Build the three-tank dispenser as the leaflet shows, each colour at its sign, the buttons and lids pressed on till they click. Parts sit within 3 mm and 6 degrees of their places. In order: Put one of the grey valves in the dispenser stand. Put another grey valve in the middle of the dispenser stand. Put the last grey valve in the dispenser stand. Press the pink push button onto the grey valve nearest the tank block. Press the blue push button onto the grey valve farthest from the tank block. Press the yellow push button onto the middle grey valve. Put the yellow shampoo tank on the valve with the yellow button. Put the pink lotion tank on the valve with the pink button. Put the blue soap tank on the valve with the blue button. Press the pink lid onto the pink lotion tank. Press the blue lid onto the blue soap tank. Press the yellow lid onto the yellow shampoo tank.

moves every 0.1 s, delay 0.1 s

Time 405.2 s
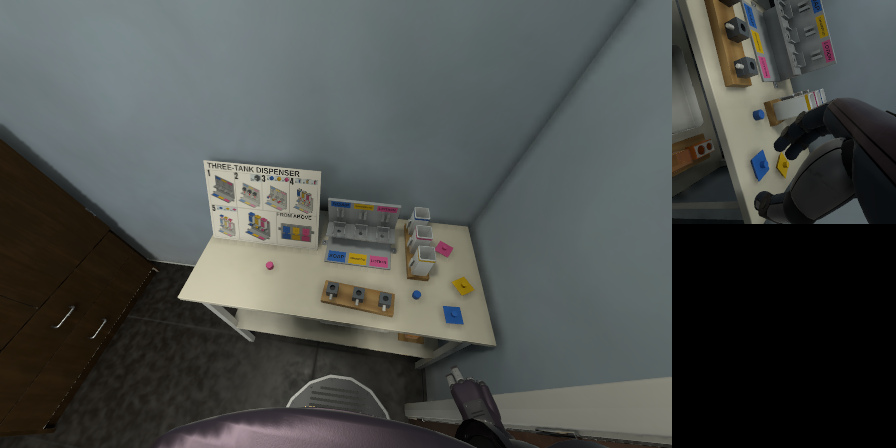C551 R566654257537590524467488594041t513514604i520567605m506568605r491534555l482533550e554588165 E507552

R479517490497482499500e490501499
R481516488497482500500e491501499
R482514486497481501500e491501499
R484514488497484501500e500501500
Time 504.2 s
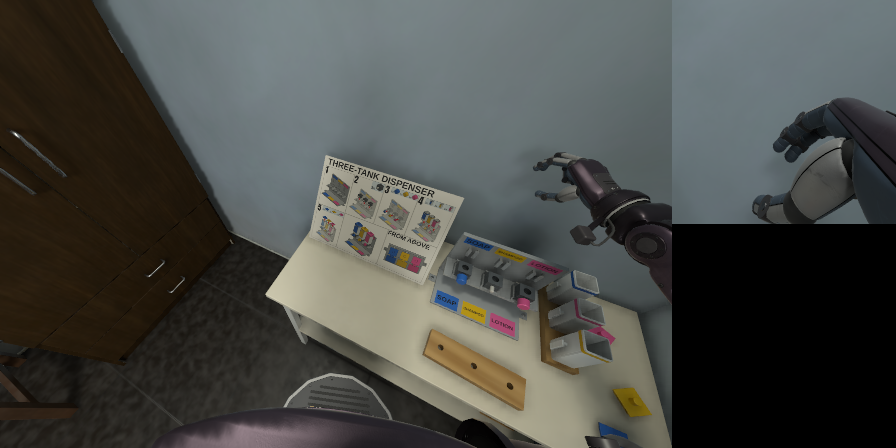C551 R606584342489574566497433574039t513514605i520565605m505565606r492534555l482533550e614577230 E507552

R491507499480505499500
R492506498480506499500
R492506498481507499500
R493506497482508498500
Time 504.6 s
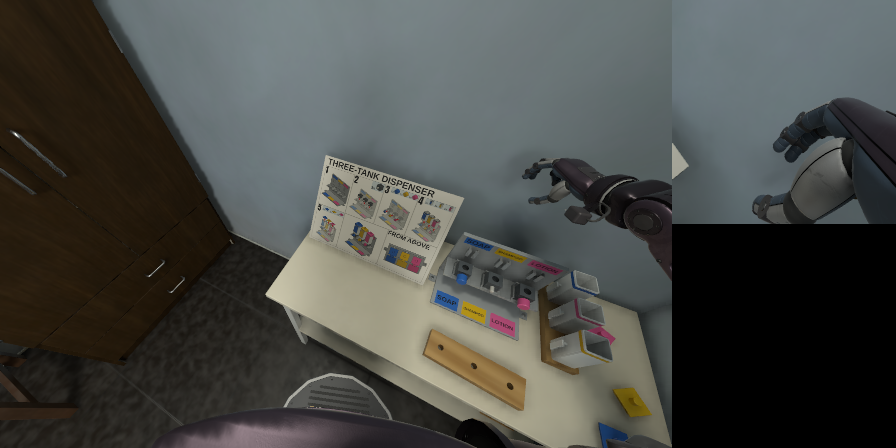C551 R603588341495591540504460591039t513514605i520565605m505565606r492534555l482533550e615574238 E507552

R493506497483509497500
R493506496483511495500
R493505495484512494500e497496523
R493504495485512493500e499489521
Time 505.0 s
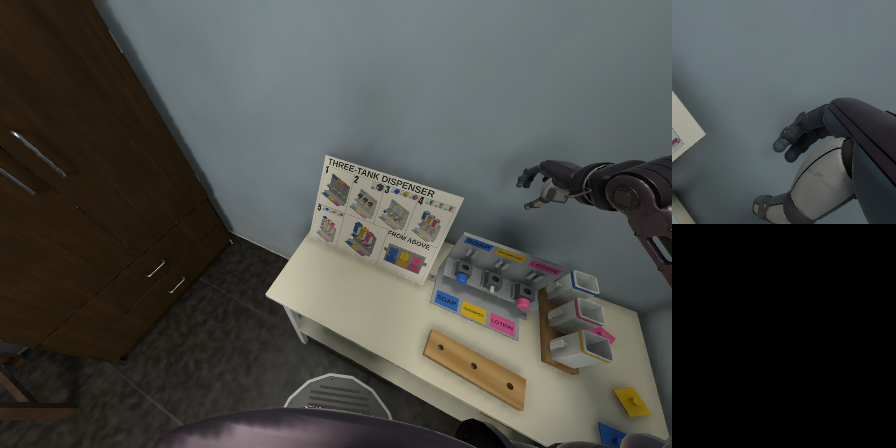C551 R601590339503598521515479597039t513514605i520565605m505565606r492534555l482533550e614575245 E507552

R493502495487512493500e501479519
R492497494490510493500e504467513
R492492493494507495500e506461505
R495493494497503498500e504473501
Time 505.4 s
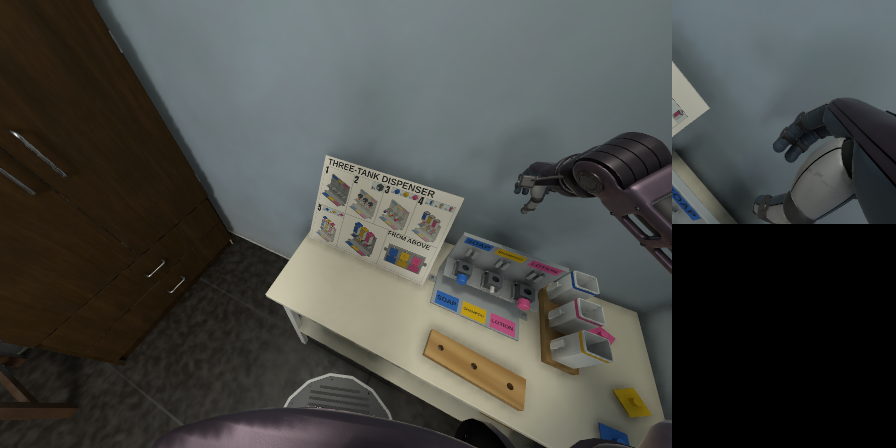C551 R599591336514599503529493595039t513514605i520565605m505565606r492534555l482533550e614567253 E507552

Re502488499
hold
hold
hold
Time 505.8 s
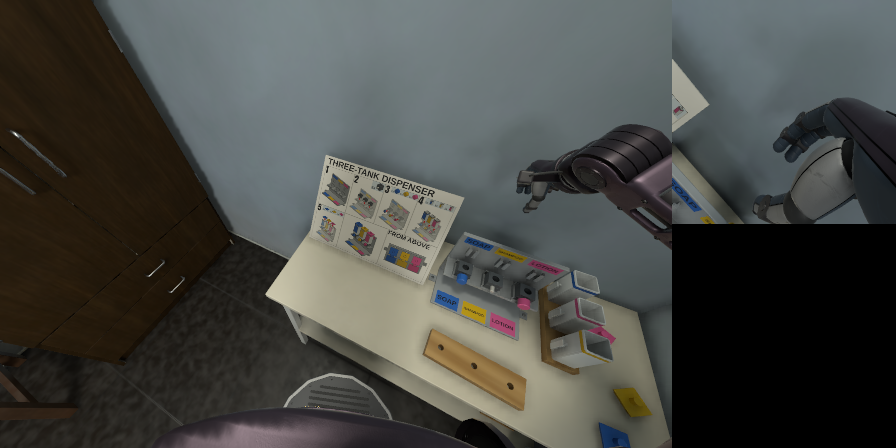C551 R598589335515599501530494595039t513514605i520565605m505565606r492534555l482533550e615559253 E507552

B498494500
B494484500
B490472500
R503500497500500500500 B487462500
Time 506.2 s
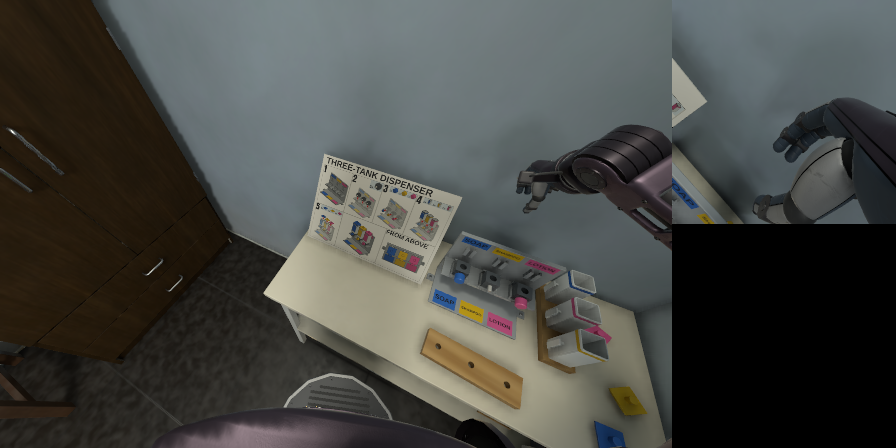C552 R599589335515599501530494595039t513514605i520565605m505565606r492534555l482533550e617559252 E507552

B484454499
B482449499
B481445499
B482447500
